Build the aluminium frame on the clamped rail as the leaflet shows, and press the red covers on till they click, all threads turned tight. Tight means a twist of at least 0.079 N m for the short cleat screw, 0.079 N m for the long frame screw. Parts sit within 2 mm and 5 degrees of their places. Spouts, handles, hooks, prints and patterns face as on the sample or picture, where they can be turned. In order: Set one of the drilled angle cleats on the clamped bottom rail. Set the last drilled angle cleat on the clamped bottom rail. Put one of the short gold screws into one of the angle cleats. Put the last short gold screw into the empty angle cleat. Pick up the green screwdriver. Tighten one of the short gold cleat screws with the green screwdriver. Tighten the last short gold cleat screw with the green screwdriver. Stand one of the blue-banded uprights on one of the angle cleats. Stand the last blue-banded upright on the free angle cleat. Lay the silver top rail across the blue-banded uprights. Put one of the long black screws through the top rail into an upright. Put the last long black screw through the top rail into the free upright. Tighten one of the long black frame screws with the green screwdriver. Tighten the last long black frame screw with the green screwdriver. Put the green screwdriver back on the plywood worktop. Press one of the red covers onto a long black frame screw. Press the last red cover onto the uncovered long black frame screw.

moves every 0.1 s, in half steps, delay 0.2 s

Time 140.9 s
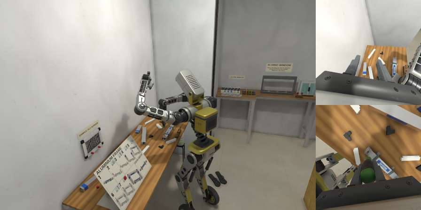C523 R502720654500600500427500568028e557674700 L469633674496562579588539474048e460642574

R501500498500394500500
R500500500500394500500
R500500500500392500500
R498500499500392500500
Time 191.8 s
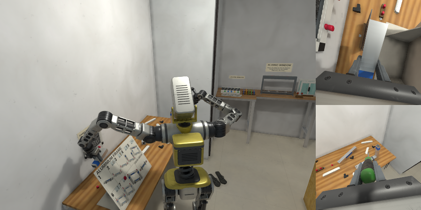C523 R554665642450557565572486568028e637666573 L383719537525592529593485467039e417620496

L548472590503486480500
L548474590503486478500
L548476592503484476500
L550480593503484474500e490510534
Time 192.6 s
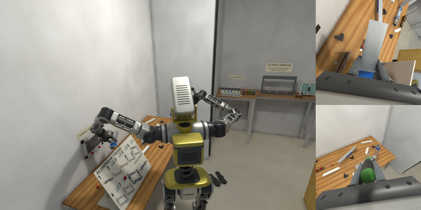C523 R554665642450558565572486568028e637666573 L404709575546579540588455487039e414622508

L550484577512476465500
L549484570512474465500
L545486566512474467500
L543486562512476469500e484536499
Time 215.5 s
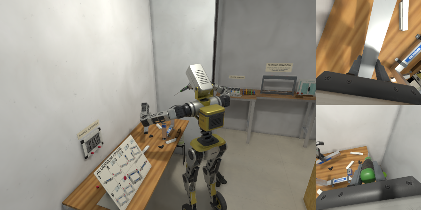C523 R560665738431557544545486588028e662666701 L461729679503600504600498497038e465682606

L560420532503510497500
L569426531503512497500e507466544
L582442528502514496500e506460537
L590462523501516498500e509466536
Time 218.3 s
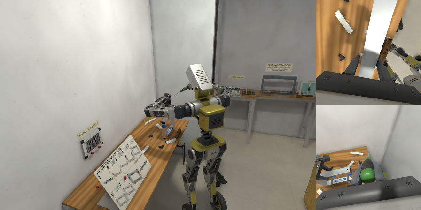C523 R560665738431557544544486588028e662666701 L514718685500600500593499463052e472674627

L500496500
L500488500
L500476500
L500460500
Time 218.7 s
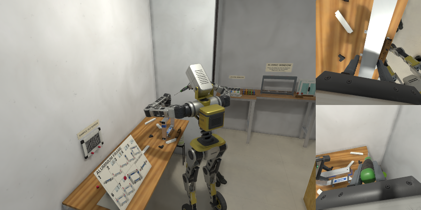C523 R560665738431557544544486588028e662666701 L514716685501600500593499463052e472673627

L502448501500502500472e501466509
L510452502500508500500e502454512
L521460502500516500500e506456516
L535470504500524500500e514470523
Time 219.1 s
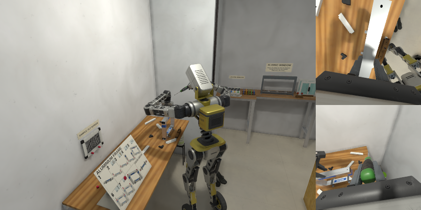C523 R560665738431557544544486588028e662666701 L515706685501600500591500459024e472666629

L545476506500532500500
L551482508500536500500
Re500498500 L553488509500538500500e525474532
L551504508500536500500e523476527
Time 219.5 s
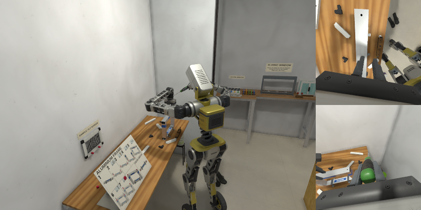C523 R560665738431557544545486588028e662666701 L525701687500600500578500438024e476662635

L549524508500536500500e525498528
L544554508500534500500
L541580506500528500500
L534594506501524498500
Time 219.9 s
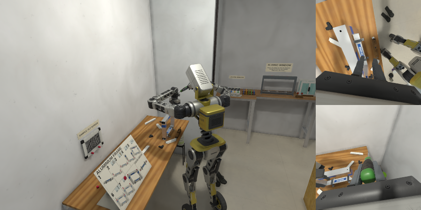C523 R560665738431557544545486588028e662666701 L535707688500600500562500421024e481661641

L528600505503522499500
L524600504502518501500
L524596504500516500500
L521584502500514500500
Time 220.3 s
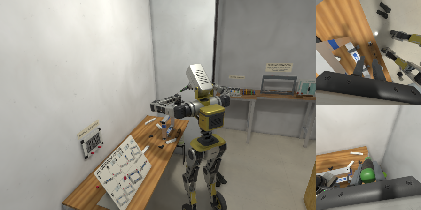C523 R560665738431557544544486588028e662666701 L541728689500600500548500412024e486671644

L514568502500510500500
L508548501500506500500
L502530501
L500514500
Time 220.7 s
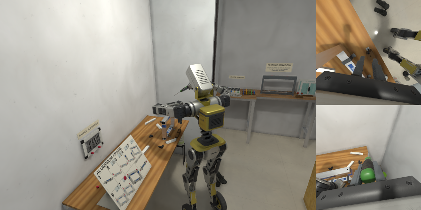C523 R560665738431557544544486588028e662666701 L545743690500600499540500408024e489679645

hold
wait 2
L500510500
L500522500
L501530498
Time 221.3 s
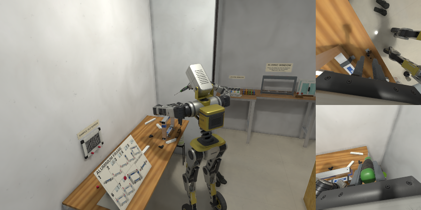C523 R560665738431557544544486588028e662666701 L545745690500600500540500408024e490680645

L501532498503500499500
L500528500
L500522500500500500500
L502514501
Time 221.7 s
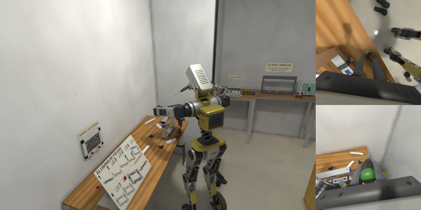C523 R560665738431557544544486588028e662666701 L545752690500600501540501408024e490683644

hold
hold
L498498499500500500476
hold
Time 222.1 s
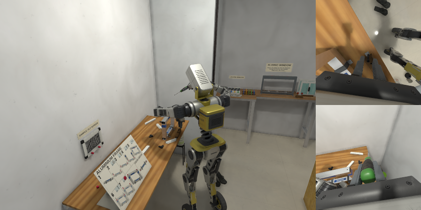C523 R560665738431557544544486588028e662666701 L545754690500600500540500408024e491684644

hold
hold
L500498500
L500490500
L500478500
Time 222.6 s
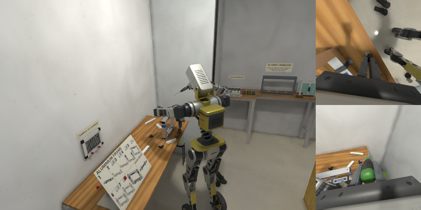C523 R560665738431557544544486588028e662666701 L545754690500600500540500408008e491684644

L500464500
L502456501
L500460500
L500470500
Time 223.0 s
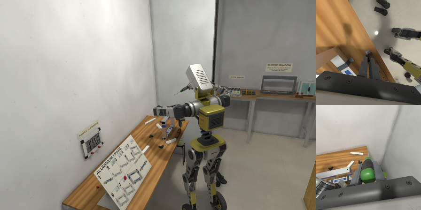C523 R560665738431557544544486588028e662666701 L545747690500600500540500408008e490681645

hold
L500496500
hold
hold
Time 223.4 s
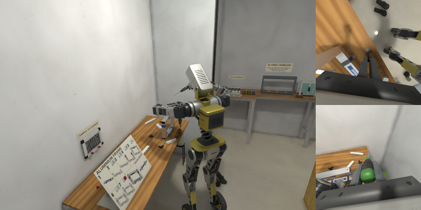C523 R560665738431557544544486588028e662666701 L545743690500600500540500408008e489679645

L499488502
L499474502
L496454505500494500500
L492434510500490500500
L489414515500488500500
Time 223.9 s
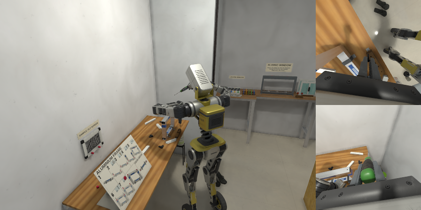C523 R560665738431557544544486588028e662666701 L545739690500600500541500409008e488676645

L488402519498486499500
L488396519498484499500
L488396519500482500500
L484398522500480500500
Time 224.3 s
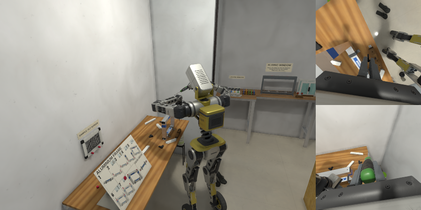C523 R560665738431557544544486588028e662666701 L542720694501600500550500413008e488666646

L482402527498478499500
L478418532498474499500
L474440537500468500500e513450505
L470470540500466500500e510458502
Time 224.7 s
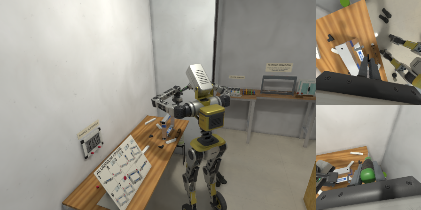C523 R560665738431557544545486588028e662666701 L539698699501600499563499422008e490656648

L469494543500464500500
L469512543500462500500
L471520544500464500500
L473526539500468500500
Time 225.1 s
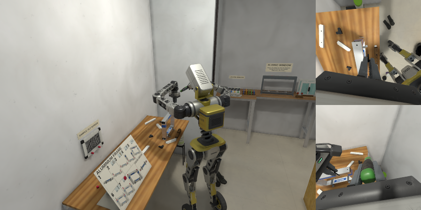C523 R560665738431557544545486588028e662666701 L531693709502600499583498445008e492651649

L478528532500472500500
L485528520500482500500
L494524508
hold
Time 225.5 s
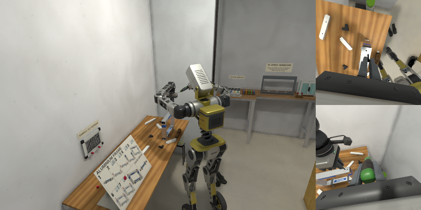C523 R560665738431557544545486588028e662666701 L527698715502600499592498462008e495653651

L501504498
hold
L500500500
hold
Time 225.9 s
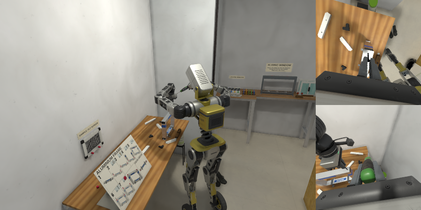C523 R560665738431557544544486588028e662666701 L526701716502600499593498463008e495654651

L502504501
L502510501499498502500
L499514502
L499514502500500500500
L500518500
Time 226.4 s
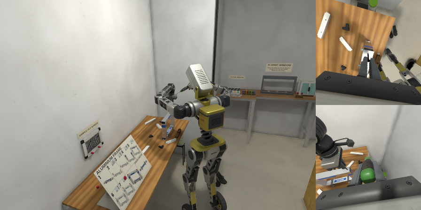C523 R560665738431557544544486588028e662666701 L527703716501600499593498464008e495655652

L499522497
L498522499
L500522500
L502522501
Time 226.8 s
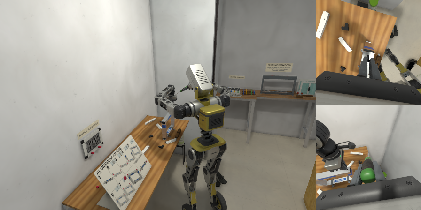C523 R560665738431557544544486588028e662666701 L526706716502600499593498463008e495657652

L500522500
L500518500
L500512500
L500506500
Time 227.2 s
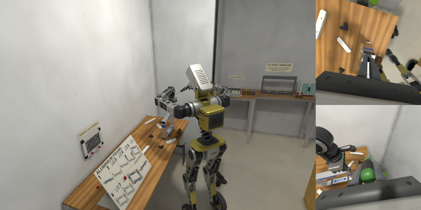C523 R560665738431557544544486588028e662666701 L526711716502600499593498463008e495660652

hold
hold
L500502500500500500514
hold
hold
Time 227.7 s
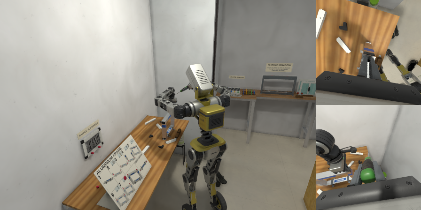C523 R560665738431557544544486588028e662666701 L526712716502600499593498463010e495660652

hold
L500494500
L500484500
L501470498
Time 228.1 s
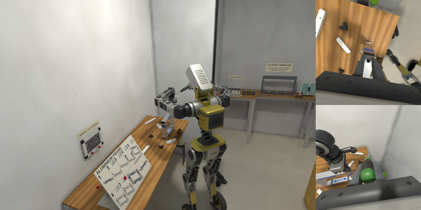C523 R560665738431557544544486588028e662666701 L526712716502600499593498463022e495660652

L502458496500502500500
L504458486500508500503
L511466468500518500500
L514474452500528500500
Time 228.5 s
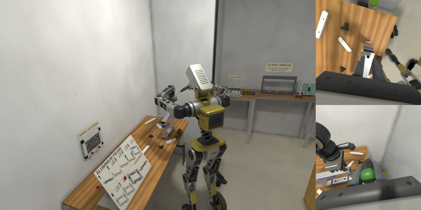C523 R560665738431557544544486588028e662666701 L527704715502600499592498461025e494656651

L518478442500534500500
L520484437500536500500
L523490436500536500500
L520506437500536500500
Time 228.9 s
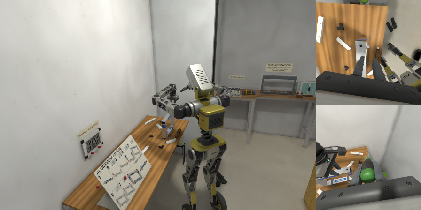C523 R560665738431557544544486588028e662666701 L531699703501600499580499440025e487654646

L519528439500534500500
L519554445500532500500
L516578452500528500500
L513592460500522500500
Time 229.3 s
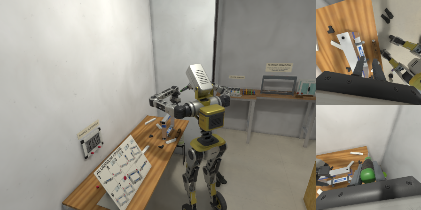C523 R560665738431557544544486588028e662666701 L536707688501600500560500420025e482658641

L510596465500520500500
L511598470500518500500
L510596472500516500500
L509588473500514500500
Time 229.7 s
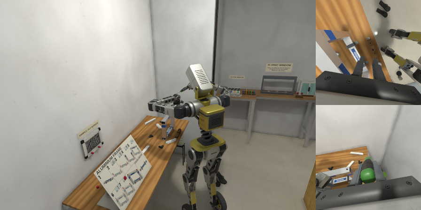C523 R560665738431557544544486588028e662666701 L538726682500600500548500413025e480668639

L507574479500512500500
L504556486500508500500
L502538494
L501522498
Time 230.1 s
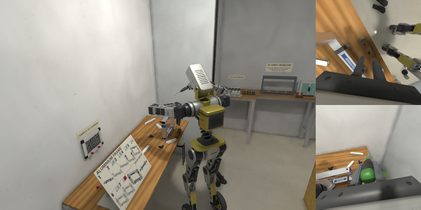C523 R560665738431557544544486588028e662666701 L539743677500600500540500408025e480676637

hold
hold
hold
L500510500e501496503
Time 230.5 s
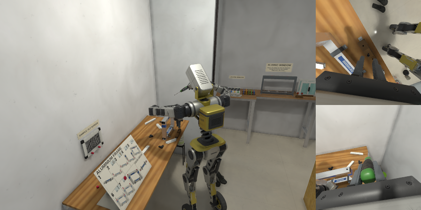C523 R560665738431557544544486588028e662666701 L539745677500600500540500408025e480678637

L500520500
L502528501
L500532500
L500530500
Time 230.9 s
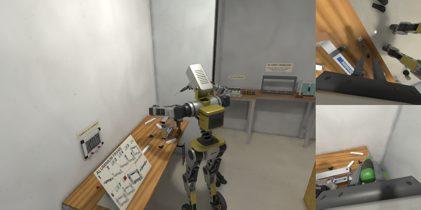C523 R560665738431557544544486588028e662666701 L539750677500600500540500409025e481678637

L502522501
L500512500
hold
hold
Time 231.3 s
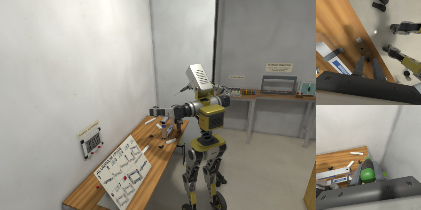C523 R560665738431557544544486588028e662666701 L539754677500600500540500408025e482681637

L500500500502500501476
hold
hold
hold
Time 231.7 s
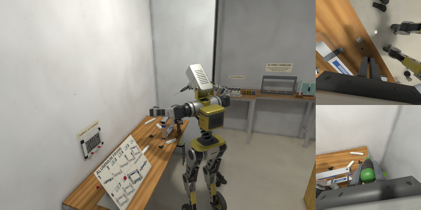C523 R560665738431557544544486588028e662666701 L539754677500600501540501408008e482681637

L500498500
L500490500
L500478500
L500464500
L500454500
L500460500
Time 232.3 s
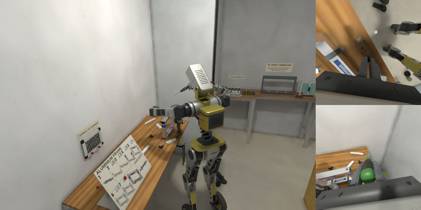C523 R560665738431557544544486588028e662666701 L539751677500600501540501409008e481679637

L500472500
L500486500
L500496500
hold
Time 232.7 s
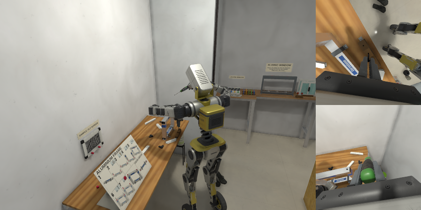C523 R560665738431557544544486588028e662666701 L539743677500600501540501408008e480676637

L500500500
L500498500
L500490500
L498478499
L492458494
L487438490498498499500
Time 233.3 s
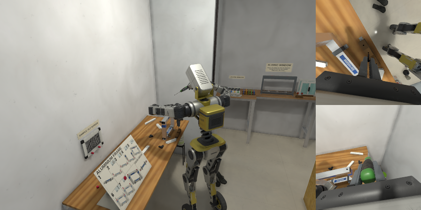C523 R560665738431557544544486588028e662666701 L539740677500600501540501408008e480675637

L481420488498496499500
L478410486500494500500
L474406485
L474404485499496502500
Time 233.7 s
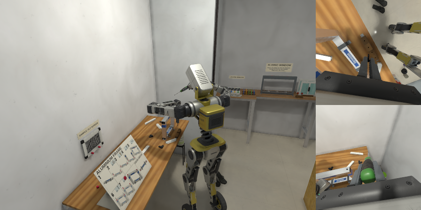C523 R560665738431557544544486588028e662666701 L535724675500600501543500410008e475667634

L473404482497494501500
L469408481498494499500
L460414477500492500500
L453426472499490502500e474462452
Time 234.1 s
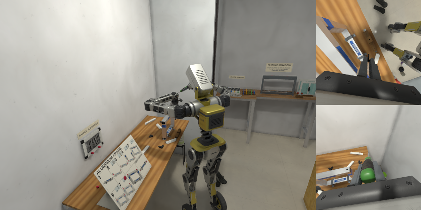C523 R560665738431557544544486588028e662666701 L529703671500600500546500411008e471657628

L443454465499490502500
L433484459500488500500
L424508453500484500500
L422520452497484501500
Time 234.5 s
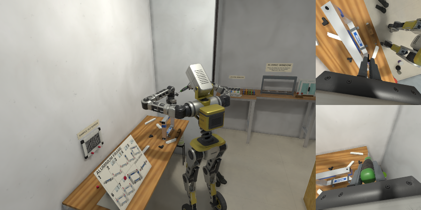C523 R561665738431557544544486588028e662666701 L517693663500600501553501415008e465652615

L436526460497488501500
L453528472500492500500
L476528485
L491522496
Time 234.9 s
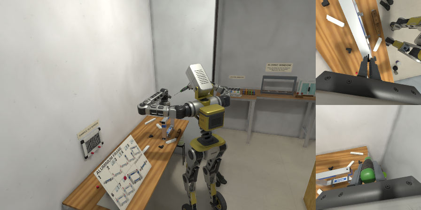C523 R560665738431557544544486588028e662666701 L503698655500600500561500421008e460656598

L500512500
L500504500
hold
hold
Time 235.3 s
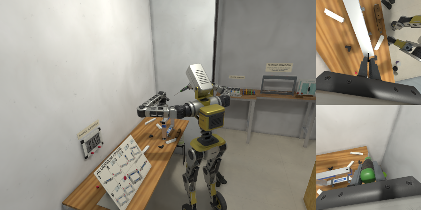C523 R560665738431557544545486588028e662666701 L502701654500600500561500421008e460658597

L500504500499498502500
L500508500501498503500
L502510501502498501500
L500512500
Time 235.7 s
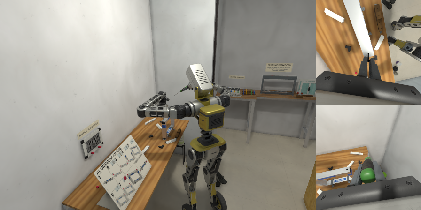C523 R560665738431557544544486588028e662666701 L502701654499600500562501422008e460658597

L500514500
L500516500
L500518500
L500520500
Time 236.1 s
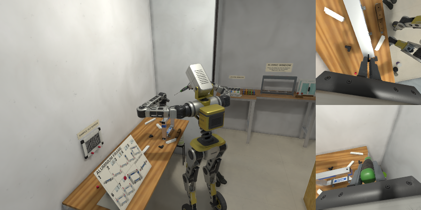C523 R560665738431557544544486588028e662666701 L502704654499600501563501422008e460659596

L500520500
L500518500
L500518500
L500518500
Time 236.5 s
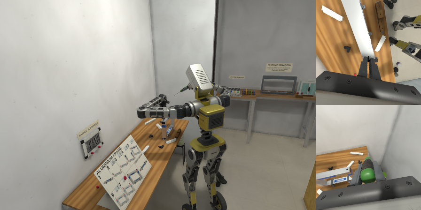C523 R560665738431557544544486588028e662666701 L502708654499600501563501422008e460661596

L500514500
L500510500
L500506500
hold
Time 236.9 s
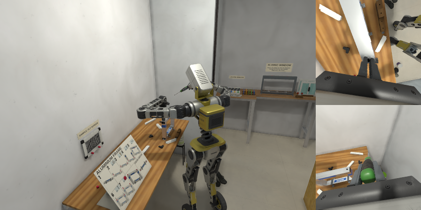C523 R560665738431557544544486588028e662666701 L502712654499600501563501422008e460662596

hold
L500504500500500500514
hold
hold
hold
